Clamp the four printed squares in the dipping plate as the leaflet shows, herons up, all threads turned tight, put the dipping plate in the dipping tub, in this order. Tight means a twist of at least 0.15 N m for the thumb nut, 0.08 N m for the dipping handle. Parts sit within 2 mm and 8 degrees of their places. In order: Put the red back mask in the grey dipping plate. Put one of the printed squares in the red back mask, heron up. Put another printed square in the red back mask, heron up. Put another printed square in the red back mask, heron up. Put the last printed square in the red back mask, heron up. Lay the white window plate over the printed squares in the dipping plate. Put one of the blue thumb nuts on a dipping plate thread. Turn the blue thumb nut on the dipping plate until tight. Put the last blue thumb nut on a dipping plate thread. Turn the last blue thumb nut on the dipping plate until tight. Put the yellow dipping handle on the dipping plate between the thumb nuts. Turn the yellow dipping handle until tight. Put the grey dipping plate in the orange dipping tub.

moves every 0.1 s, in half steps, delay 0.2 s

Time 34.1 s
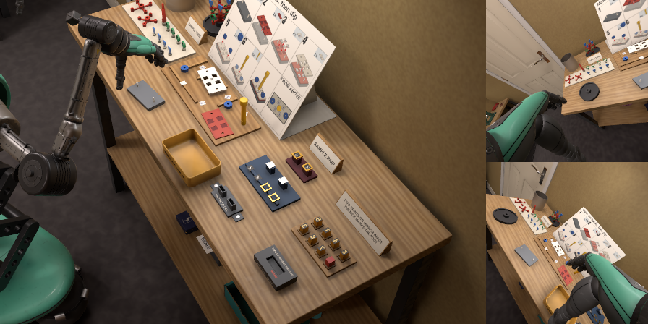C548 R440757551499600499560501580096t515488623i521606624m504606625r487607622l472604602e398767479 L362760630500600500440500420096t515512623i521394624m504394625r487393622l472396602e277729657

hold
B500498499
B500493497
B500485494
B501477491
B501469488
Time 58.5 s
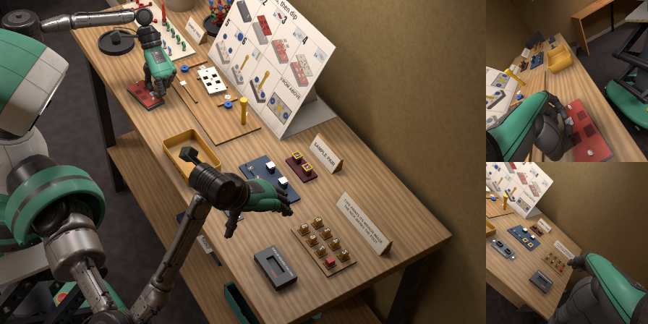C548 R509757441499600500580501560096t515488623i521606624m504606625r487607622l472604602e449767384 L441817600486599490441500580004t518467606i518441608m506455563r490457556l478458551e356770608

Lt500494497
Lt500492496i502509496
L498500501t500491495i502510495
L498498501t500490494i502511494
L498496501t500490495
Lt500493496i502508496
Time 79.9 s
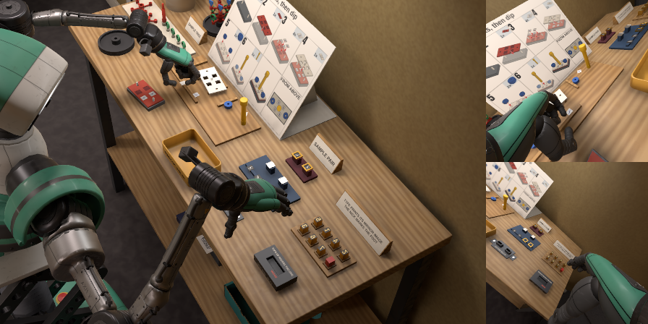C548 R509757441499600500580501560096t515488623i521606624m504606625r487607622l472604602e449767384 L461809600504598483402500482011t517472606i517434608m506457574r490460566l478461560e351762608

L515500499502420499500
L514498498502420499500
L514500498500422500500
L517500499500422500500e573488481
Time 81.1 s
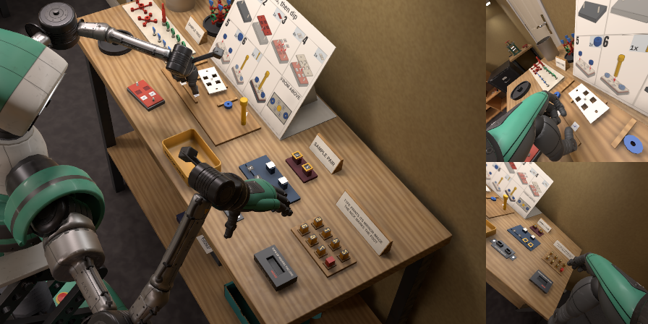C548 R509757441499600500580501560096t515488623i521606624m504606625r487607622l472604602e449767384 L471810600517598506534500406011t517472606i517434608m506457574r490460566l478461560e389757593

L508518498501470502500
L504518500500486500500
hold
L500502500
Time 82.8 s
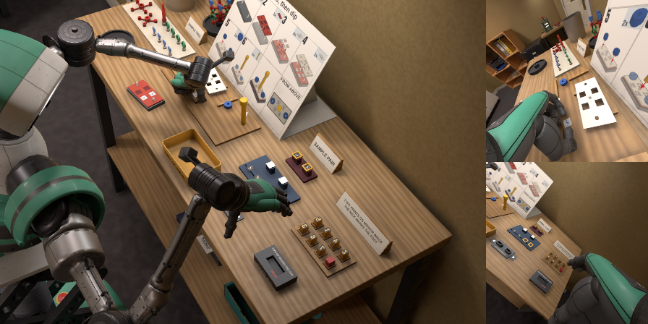C548 R509757441499600500580501560096t515488623i521606624m504606625r487607622l472604602e449767384 L472819601514598511559501419011t517472606i517434607m506457574r490460566l478461560e397763587

Lt501497500i500501501
Lt500495500i500504500
Li500505500
Li500505500
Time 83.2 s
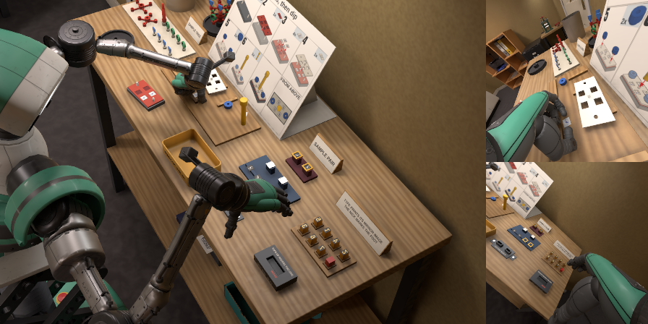C548 R509757441499600500580501560096t515488623i521606624m504606625r487607622l472604602e449767384 L472820601514598511559501419010t517471606i518434608m506457574r490460566l478461560e397764587

Li500505500
Lt500499501i500505500
Li500502500
Lt500498499i500503498m500500499r500500499l500500499
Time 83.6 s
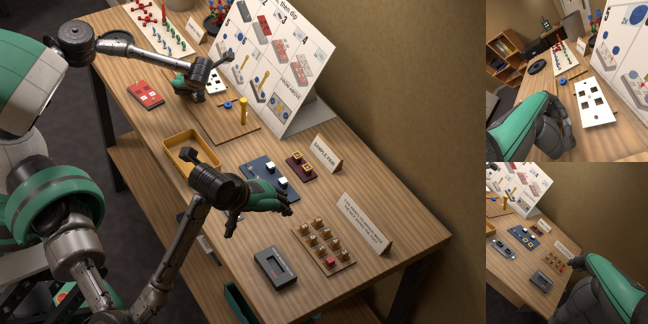C548 R509757441499600500580501560096t515488623i521606624m504606625r487607622l472604602e449767384 L472820601514598511559500419004t517467606i518440608m506457574r490460566l478461560e397764587

Lt501494497i501507496m500500497r500500497l501500497
Lt501491495i502510494m500500497
L499504498i502510495m500500497r500500497l501499497
Lt501490495i502511495m500500497r500500497l501499497
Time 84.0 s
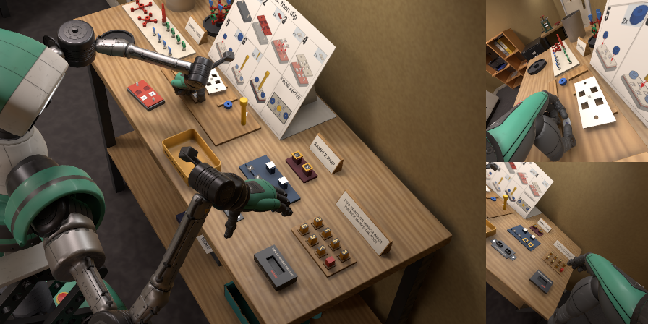C548 R509757441499600500580501560096t515488623i521606624m504606625r487607622l472604602e449767384 L472820601514598510559500419004t517467606i518440607m506457572r490460564l479461558e397764587

Lm500500497r500500497
Lm500500497r500500497l500500498
hold
Lm500500497r500499497l500500498
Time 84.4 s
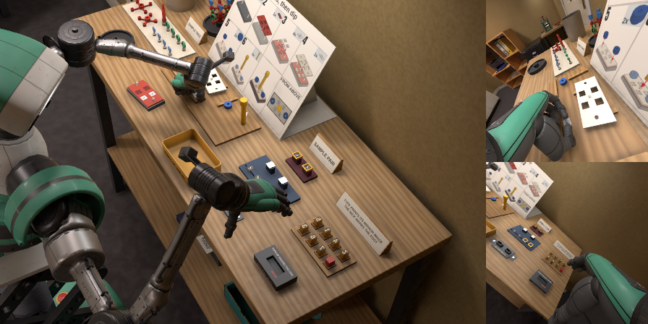C548 R509757441499600500580501560096t515488623i521606624m504606625r487607622l472604602e449767384 L471820601514598511559500419003t518467606i519440608m506457568r491460560l479460554e397764587

hold
Lm500500497l500499498
hold
Lm500499498r499499499l500499499
L500500500
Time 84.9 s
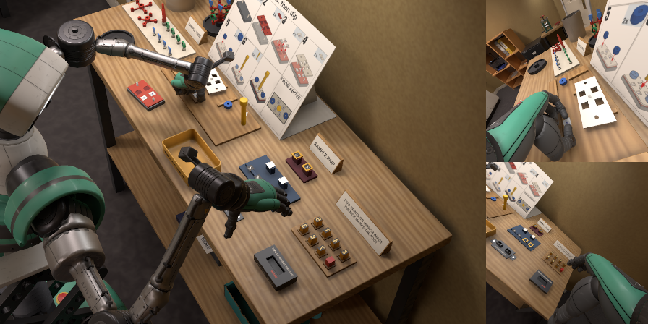C548 R509757441499600500580501560096t515488623i521606624m504606625r487607622l472604602e449767384 L471820601514598511559500419003t518467606i519440608m506457564r491459557l479460552e397764587

L500494500
L500486500m500499500r500498499l500499500
L497478499t500493497i501508496
L491474500500508500500t500496498i500505497
L484476503500520500500
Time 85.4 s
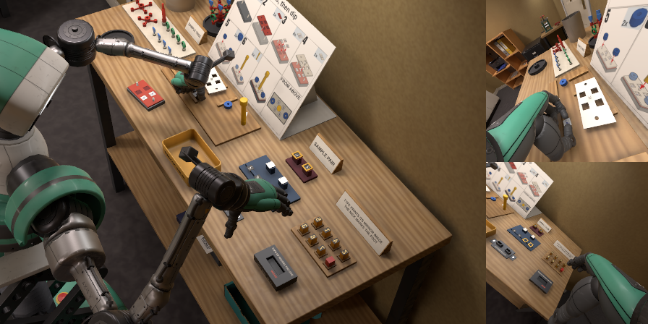C548 R509757441499600500580501560096t515488623i521606624m504606625r487607622l472604602e449767384 L471818601514599510559500419004t518467606i519440608m506455563r490458556l478458551e397763587

L470482507500540500500e442474545
L456488510500556500500e417474559
L445492510500564500500t500494497i501506497e401480562
L443496509498568501500t500493496i501507496e390488557
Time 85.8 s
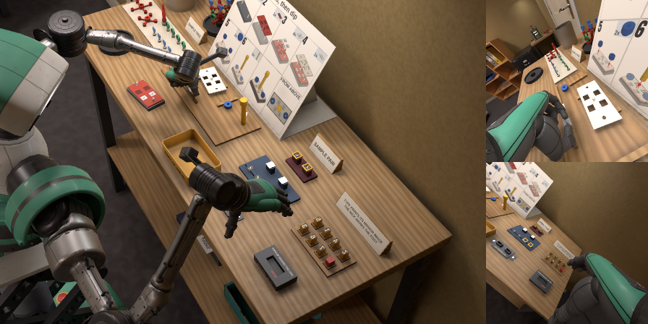C548 R509757441499600500580501560096t515488623i521606624m504606625r487607622l472604602e449767384 L467814602516598508542501409004t518467606i518440608m506455563r490457556l478458551e391760593

L443494509498570501500t501492496i502508496e381488548
L444492509498570501500t501491495i502509495
L443494509498570501500t501490495i502510495
L443494511498570501500t501489494i502511494
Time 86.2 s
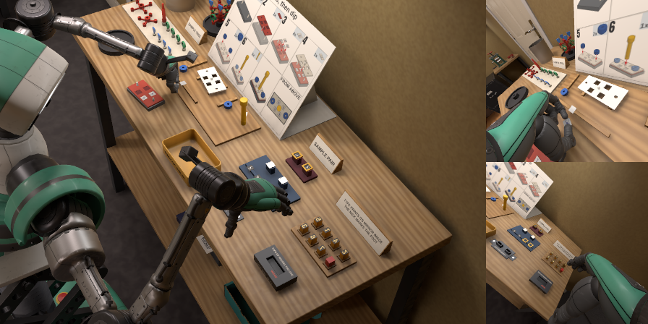C548 R509757442499600500580501560096t515488623i521606624m504606625r487607622l472604602e449767384 L456813603517599499494500400004t518467606i519440608m506455563r490457556l478458551e368756604

L445494510500570500500
L449496509500570500500
L457498507498564501500
L468500506498556501500
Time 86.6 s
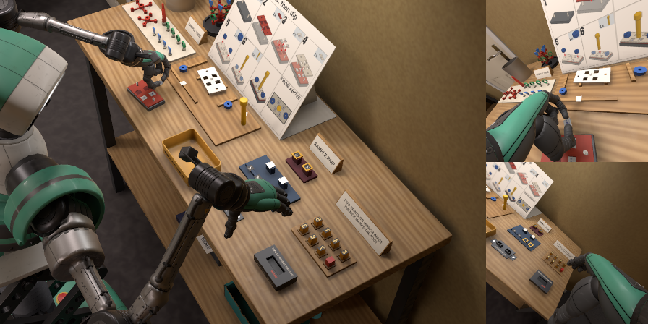C548 R509757441499600500580501560096t515488623i521606624m504606625r487607622l472604602e449767384 L444812605514599491447500415004t518467606i520441608m506455563r490457556l478458551e344758608

L476506505500536500500
L479514503t501492496i500508496
L486512502t500495497i499505497
L494504501498500501500
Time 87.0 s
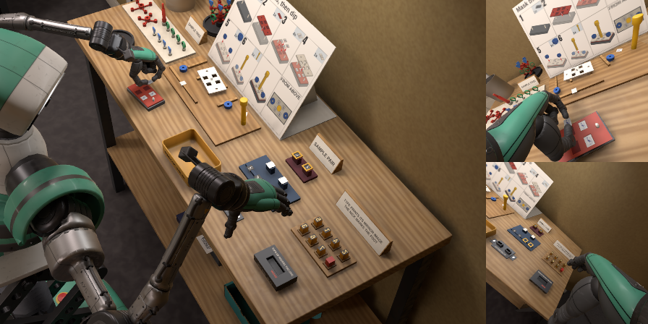C548 R509757441499600500580501560096t515488623i521606624m504606625r487607622l472604602e449767384 L438812606511599487422500437004t518467606i520441608m506455563r490457556l478458551e329760607

hold
hold
hold
L496510500
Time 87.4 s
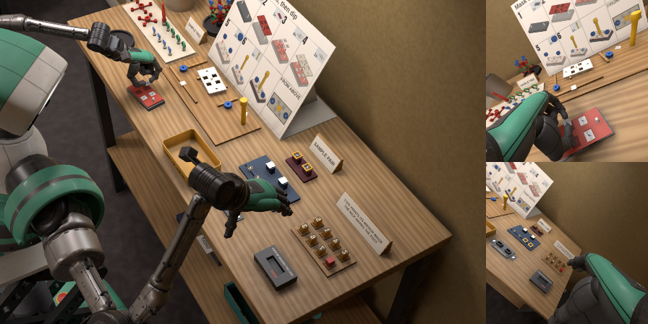C548 R509757441499600500580501560096t515488623i521606624m504606625r487607622l472604602e449767384 L436813606511599486422500437004t518467606i518440608m506455563r490457556l478458551e327761606

L492520497
L492524497500498500500
L496518500
L500510500
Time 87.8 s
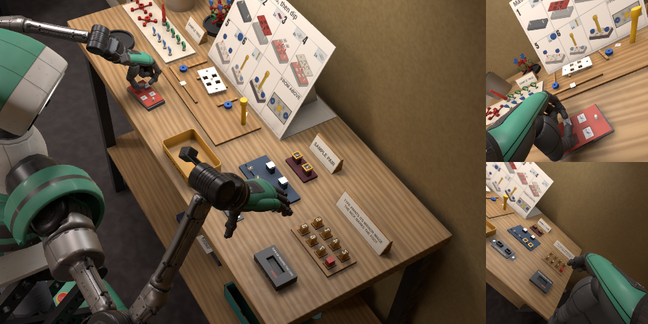C548 R509757441499600500580501560096t515488623i521606624m504606625r487607622l472604602e449767384 L435816606510599486422499437004t518467606i518440608m506455563r490457556l478458551e326762606

L500504500
hold
Lt500494497i501506497
Lt500492497i501508497
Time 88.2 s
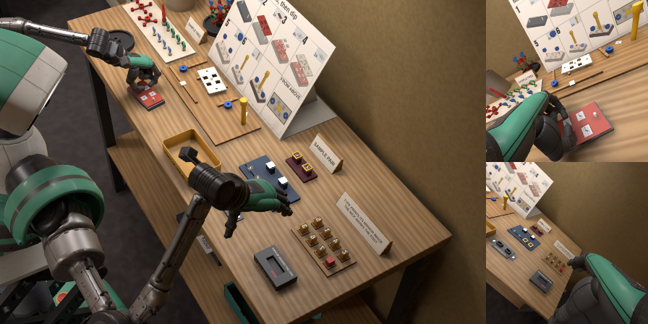C548 R509757441499600500580501560096t515488623i521606624m504606625r487607622l472604602e449767384 L435818606511599487423500436004t518467606i518440608m506455563r490457556l478458551e326762606

L500500500t500491496i501509496
L500498500t501490495i502510495
Lt501489494i502511494
L502498499t500492496i501508496
Lt500495497i501506498
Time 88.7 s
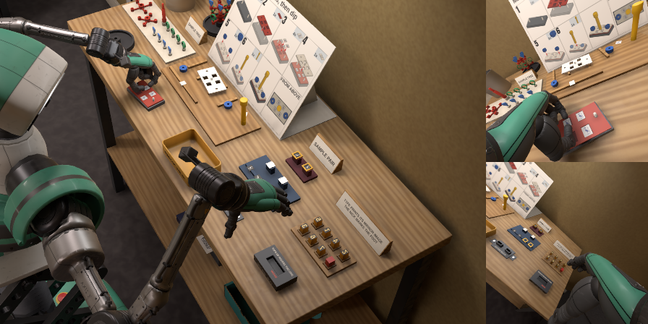C548 R509757441499600500580501560096t515488623i521606624m504606625r487607622l472604602e449767384 L435818606511599486423500436004t518467606i518440608m506455563r490457556l478458551e326762606

hold
L500502500
L500506500i501506497
hold
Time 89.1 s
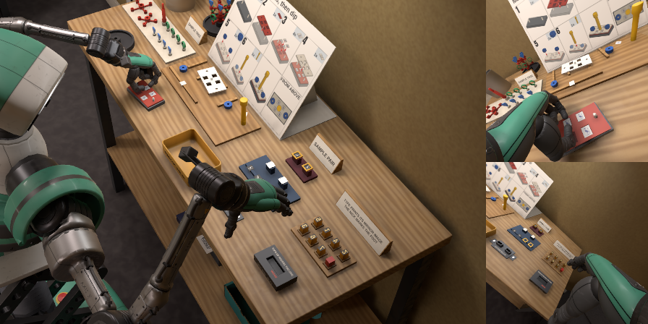C548 R509757441499600500580501560096t515488623i521606624m504606625r487607622l472604602e449767384 L435817606511599486423500436004t517467606i518441609m506455563r490457556l478458551e326762606

L500504500500500500500t500493497i501507497
Lt500492496i501508496
Lt501491495
Lt500493496i501507496
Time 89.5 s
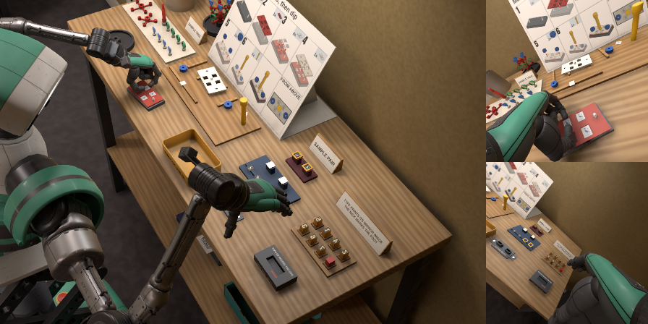C548 R509757441499600500580501560096t515488623i521606624m504606625r487607622l472604602e449767384 L436818606511599487423500436004t518467607i518441608m506455563r490457556l478458551e326762606

Lt500497499i500502499
Lt500501500i500499500
Lt500502500
Lt500503500i500498500
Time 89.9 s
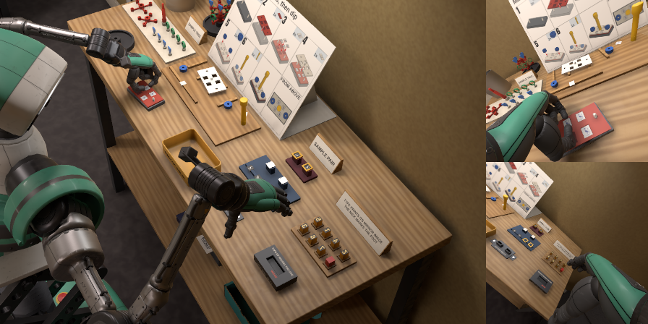C548 R509757441499600500580501560096t515488623i521606624m504606625r487607622l472604602e449767384 L436818606511598487423500436004t518467607i518441608m506455563r490457556l478458551e326762606

Lt500503501i499496501
Lt500504501i499495501
Lt500504501i499496501
Li500496501
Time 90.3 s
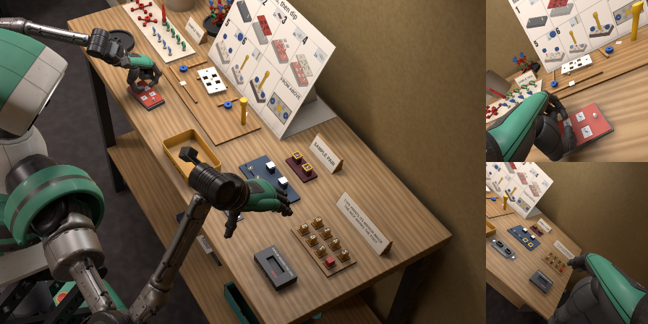C548 R509757441499600500580501560096t515488623i521606624m504606625r487607622l472604602e449767384 L436818606511598487423500436008t518470606i518439608m506455563r490457556l478458551e327762606

Lt500503501
hold
Li500501500
hold
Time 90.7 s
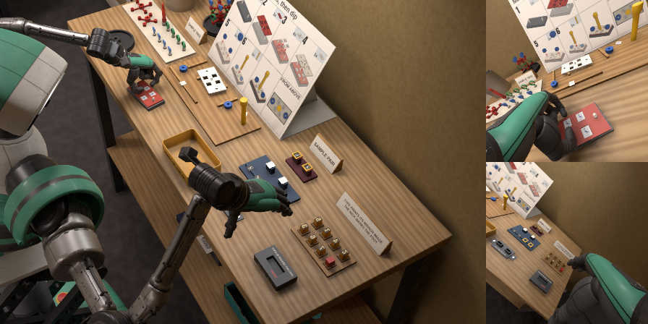C548 R509757441499600500580501560096t515488623i521606624m504606625r487607622l472604602e449767384 L436818606511599487423500436013t518472606i518435609m506455563r490457556l478458551e327762606

Lt499504500i499498499m500501503r500501502l500501501
L500494500m500501507r500503503l501502505
L502484499t499504501m500502507r500502506l500501503
L517474494502504499500t500500501m500500506r500501504l501502503e511486504
L536474487500508500500t500497500m500500504l501502503e535484508
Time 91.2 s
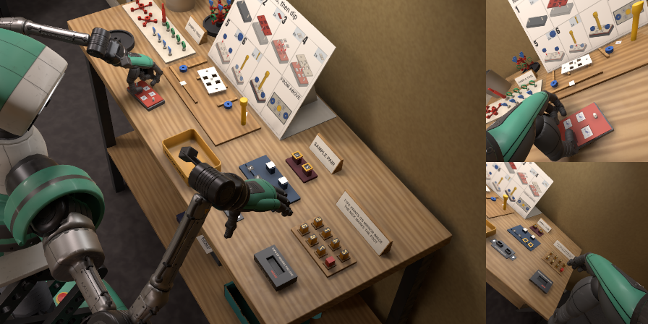C548 R509757441499600500580501560096t515488623i521606624m504606625r487607622l472604602e449767384 L436817606511599487423500436016t517476606i517433608m506456568r490459559l478460554e327762606

L565482478500514500500m500500503r500500502e565484511
L588490471500518500500m500500502r500500502e585484511
L603494465502522499500i500501500r500500502l500500502
L605496464500522500500r500500502
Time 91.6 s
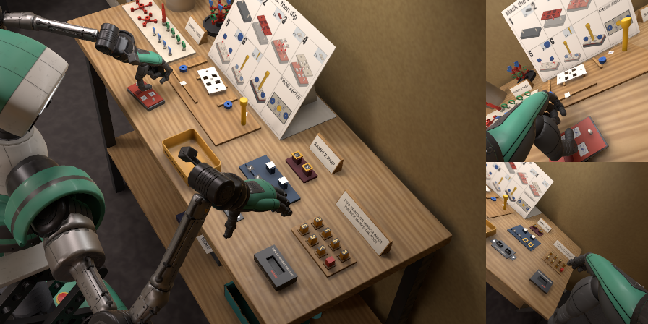C548 R509757441499600500580501560096t515488623i521606624m504606625r487607622l472604602e449767384 L445813602510599486419500442014t517474607i517432608m506457573r490460563l479462557e333760608

L606496463500522500500r500500502
L606496463500522500500r500500502l500499501
L606494463501522497500e600494477
L605496464501522497500
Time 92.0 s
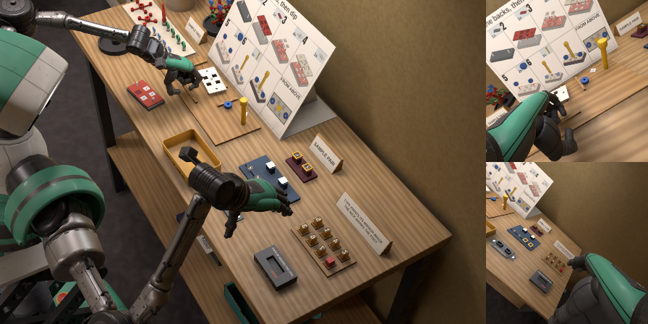C548 R509757441499600500580501560096t515488623i521606624m504606625r487607622l472604602e449767384 L466812595507599485410499456014t517473606i517433608m506457574r490460565l479462559e355758608

L605494466502522499500
L605498464500522500500
L599498466499522498500
L588502471501520497500
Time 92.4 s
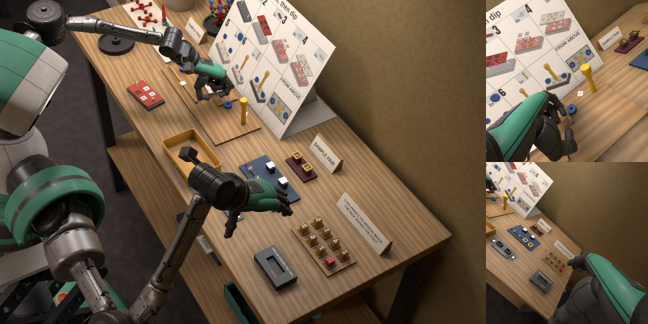C548 R509757441499600500580501560096t515488623i521606624m504606625r487607622l472604602e449767384 L488811588504599485404499470014t517473606i517433608m506457574r490460566l478461560e376758601

L561510480502514499500
L536518487
L514514498
L504506500
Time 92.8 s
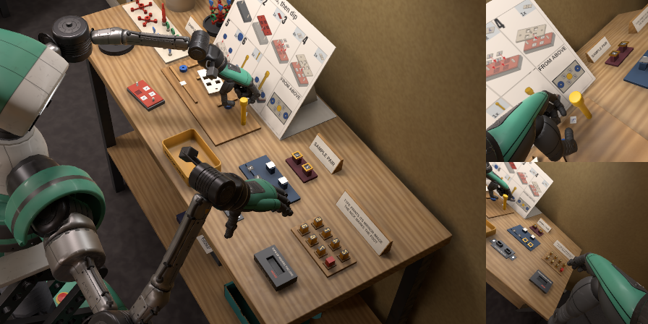C548 R509757441499600500580501560096t515488623i521606624m504606625r487607622l472604602e449767384 L504812582502599485402499483014t517473606i517433608m506457574r490460566l479461560e393762590

hold
hold
hold
L505510502499498498500
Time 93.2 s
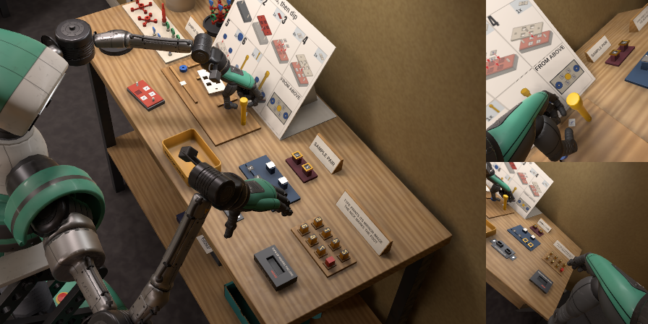C548 R509757441499600500580501560096t515488623i521606624m504606625r487607622l472604602e449767384 L505813582502599485402500482014t517473606i517433608m506457574r490460566l479461560e395764589

L510522502
L509526500
L505522502
L503520501
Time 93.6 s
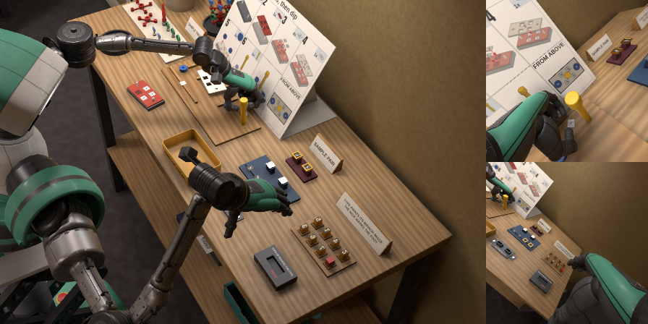C548 R509757441499600500580501560096t515488623i521606624m504606625r487607622l472604602e449767384 L506816582503599484402500481014t517473606i517433608m506457574r490460566l479461560e396765588

L498520501
L500514500
hold
Li500499500
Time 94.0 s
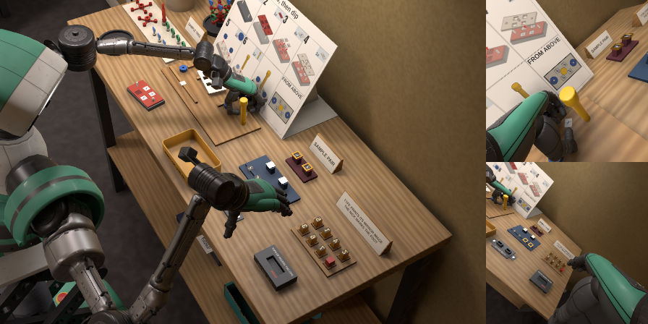C548 R508757441499600500580501560096t515488623i521606624m504606625r487607622l472604602e449767384 L507819582504599485402501482013t517473606i517433608m506457574r490460566l479461560e397767587

hold
Lt500498501i500502501
Lt500496501i500504501
Li500505501
Lt501496500i501505500
Li501505500
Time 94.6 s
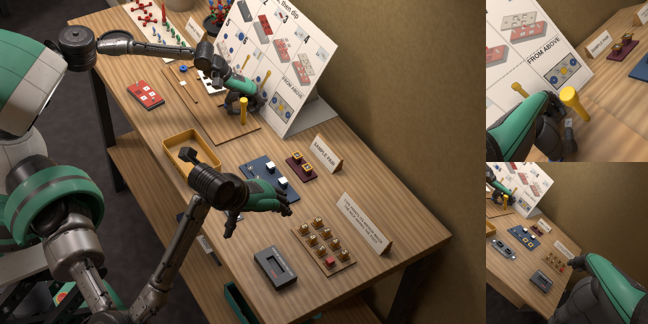C548 R508757441499600500580501560096t515488623i521606624m504606625r487607622l472604602e449767384 L507819582504599485402501481012t517472606i517435608m506457574r490460566l479461560e397767587

Lt500497500i500505500
Li500505500
Lt500499499i500503498
Lt501498499m500500499r500500498l500500499
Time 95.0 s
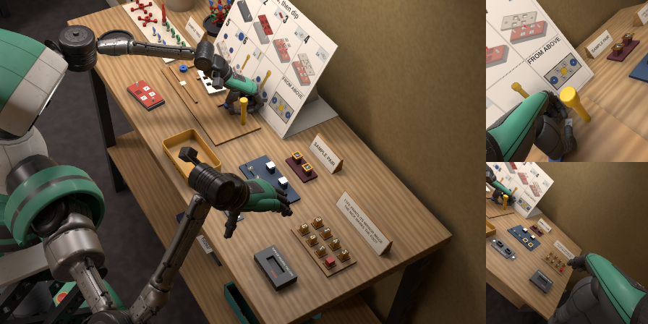C548 R509757441499600500580501560096t515488623i521606624m504606625r487607622l472604602e449767384 L507819582504599485402501481006t518469606i518440608m506457574r490460566l479461560e397767587

Lt500498499m500500498l500500498
L498508501i501504499r500500498
Li501505499m500500498r500500498l501500498
hold
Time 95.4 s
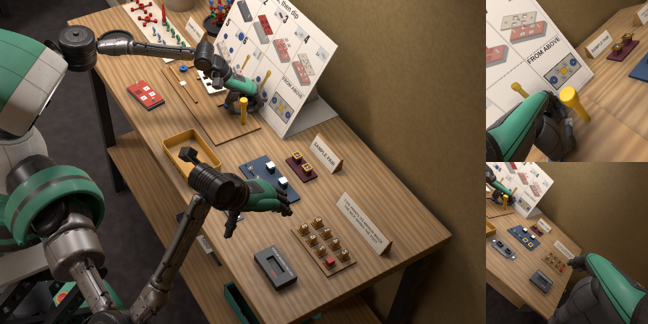C548 R508757441499600500580501560096t515488623i521606624m504606625r487607622l472604602e449767384 L507819582504599485402501481005t518468605i518439607m506457572r490460564l478461558e397767587

hold
L497502499e500490500
L497494499
L498486501
L498478501500498500500t500497499i500503499
L492464502500490500500t500496499i500503499m500500499r500499499
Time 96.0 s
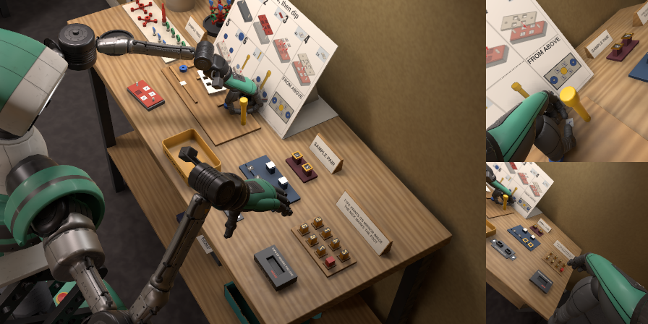C548 R509757441499600500580501560096t515488623i521606624m504606625r487607622l472604602e449767384 L507819582503599485402501481003t518467605i519442607m506457571r490460563l479461557e397766587

L482456504500480500500t500497502i500502502m500500503r500500503l500500503
L460462510500460500500t500497502i500502502m500500504
L439478516500444500500t500497501i500503501
L444492513500454500500t500497500i500503500
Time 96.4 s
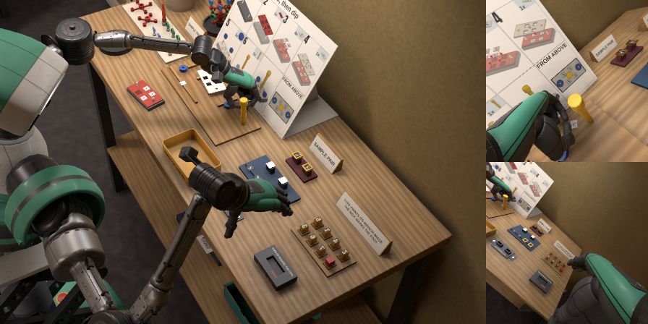C548 R509757441499600500580501560096t515488623i521606624m504606625r487607622l472604602e449767384 L505813583505599485403501475000t518464605i519446606m506457571r490460563l479461557e395762589

L474498506500478500500t500496500
Lt500496500
L502502499t500498498i501503498
Lt500499498i501504498m500500498r500500498l500500498
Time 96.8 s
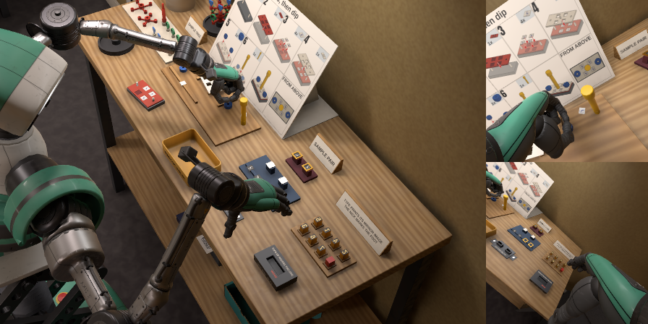C548 R508757441499600500580501560096t515488623i521606624m504606625r487607622l472604602e449767384 L496810585509599487414501448000t518461606i519448608m506457574r490460566l479461560e387756595

Lm500500497r500500497l500500497
L500500500500502500500l500500498
L509502496500516500500t500501500i499498500m500500499
L520506491498532501500t500507502i498490500m500500502r500500502l500500502
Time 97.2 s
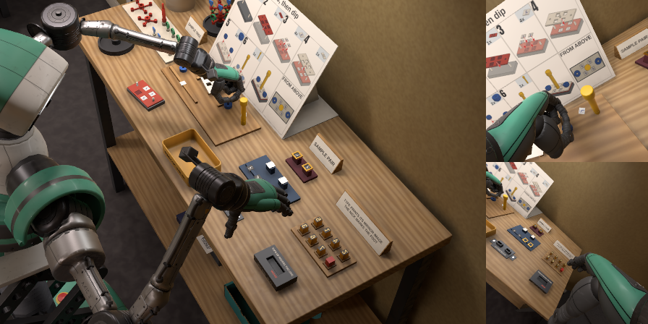C548 R509757441499600500580501560096t515488623i521606624m504606625r487607622l472604602e449767384 L496810585509599487414501448000t517460606i520449608m506457572r490460564l479461558e387756595

L529510486497546499500t500511500i498486500
L531512485497550499500t500510500i499488500m500500502
L527510487497544499500i499494500r500500501
L520506491499532498500t500502500
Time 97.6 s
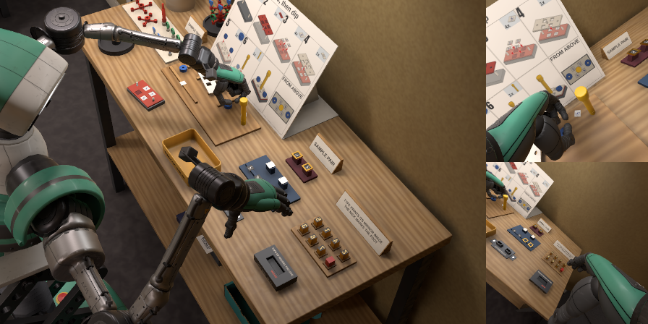C548 R509757441499600500580501560096t515488623i521606624m504606625r487607622l472604602e449767384 L499811584506599484406500466003t517467607i518440608m506457573r491460565l478461559e389759593

L509504496499516498500
L502502499500506500500
hold
hold
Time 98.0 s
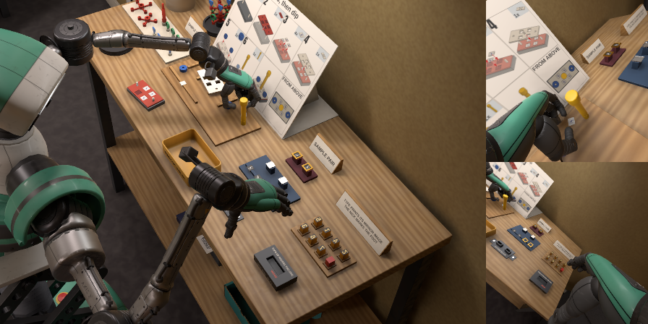C548 R509757441499600500580501560096t515488623i521606624m504606625r487607622l472604602e449767384 L504813581502598482401500489012t517472606i517434608m506457574r491460565l478461559e394765590

hold
L508510503
L515520504
L514526502
L510524502
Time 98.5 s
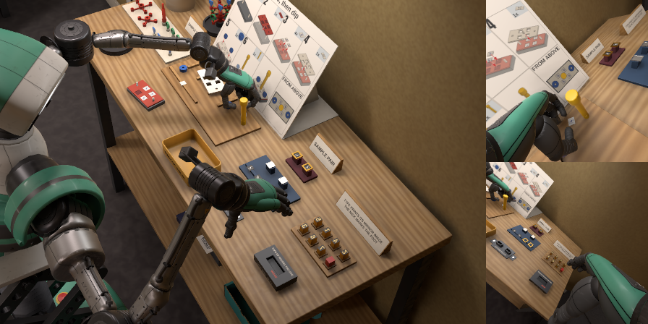C548 R509757441499600500580501560096t515488623i521606624m504606625r487607622l472604602e449767384 L504813582502598483401500489012t517472606i517434608m506457574r491460566l478461559e395765589

L503522501502500499500
L500520500
hold
L498508501
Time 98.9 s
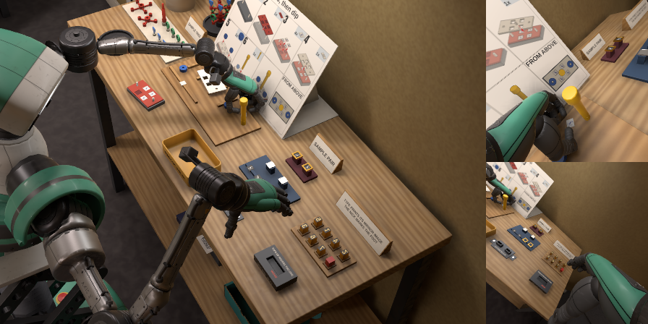C548 R509757441499600500580501560096t515488623i521606624m504606625r487607622l472604602e449767384 L507819582502598483401500489012t517472606i517434608m506457574r491460566l478461559e397768587

hold
Lt500500501
Lt500498501i500502501
Lt500496501i500504501
hold
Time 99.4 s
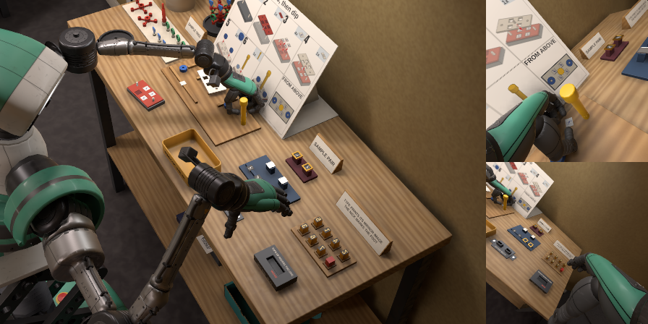C548 R508757441499600500580501560096t515488623i521606624m504606625r487607622l472604602e449767384 L506819582502599483401501489012t517472606i517434607m506457574r491460566l478461559e397768587

L500510500t500496500i501505500
Li501505500
Li501505500
Lt500498501i500504501
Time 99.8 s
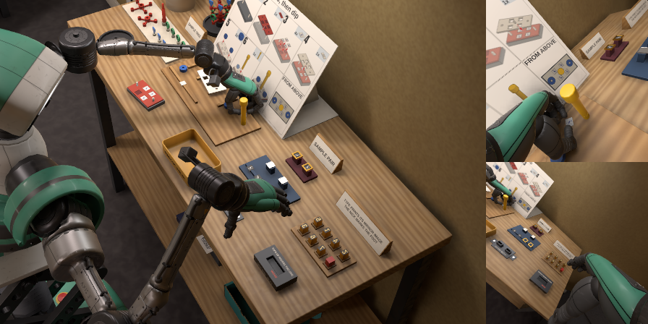C548 R508757441499600500580501560096t515488623i521606624m504606625r487607622l472604602e449767384 L506819582503599483401501489006t518468606i518439607m506457574r491460566l478461559e397768587

Lt500499499i500502499
Lt501493496i501506496m500500498r499499498l501500498
Lt501488494i502511493m500500497r500500497
Lt501488494i502512493m500500497r500500497l501500497
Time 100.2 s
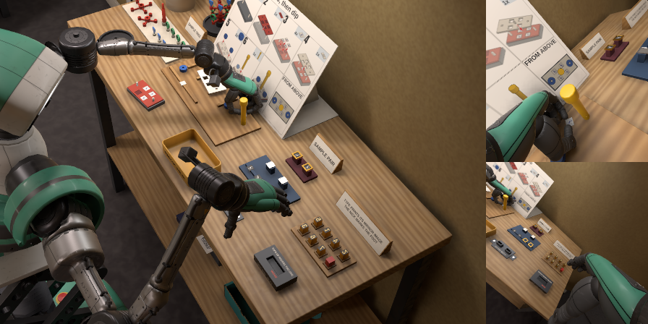C548 R508757441499600500580501560096t515488623i521606624m504606625r487607622l472604602e449767384 L507819582503599483401501489004t518468606i518441607m506457574r490460565l478461559e397768587

Lt501487494i503514493m500500497r500500497
Lm500500497r500500497l500500498
Lm500500497r500500497l500500498
hold
